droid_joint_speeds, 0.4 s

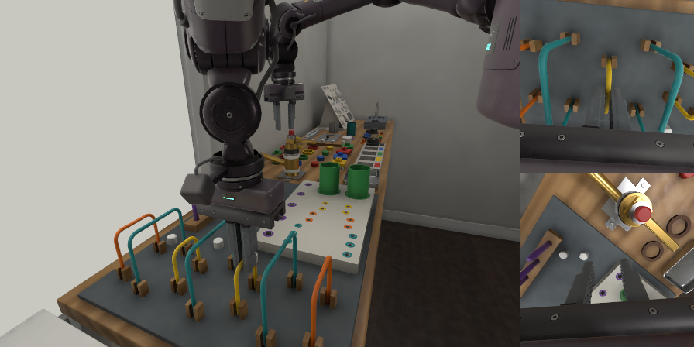R joints 119 36 -129 85 -71 24 -1, 555 -264 190, 0 0 -100, -70 -71 0, 32. L joints 109 49 -127 114 -65 2 62, 424 226 85, 0 0 -100, 100 1 0, 5. Torso joints 736. Base. Camera 249 496 327, 44 -83 -33, -89 -45 -5

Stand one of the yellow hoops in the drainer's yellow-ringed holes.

[0.00, 0.00, 0.00, 0.00, 0.00, 0.00, 0.00, 0.71, 0.02, 0.01, 0.01, 0.01, -0.02, 0.02, 0.00, 1.00, 0.000, 0.000, 0.000, 0.000]
